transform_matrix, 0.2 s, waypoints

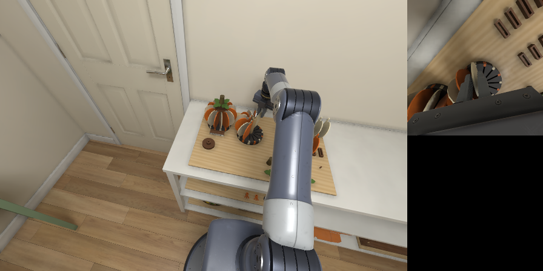R 713 22 942, 0 0 -100, -45 -89 0, 13. Base. Camera 15 170 1588, 60 14 -79, 22 -97 0
matrix: 0.891 -0.454 -0.001 0.713 -0.454 -0.891 0.004 0.022 -0.003 -0.003 -1.000 0.942; gripper: 0.013
base: 0.000 0.000 0.000

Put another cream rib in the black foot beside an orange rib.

matrix: 0.891 -0.454 0.000 0.713 -0.454 -0.891 0.001 0.022 0.000 -0.001 -1.000 0.943; gripper: 0.015
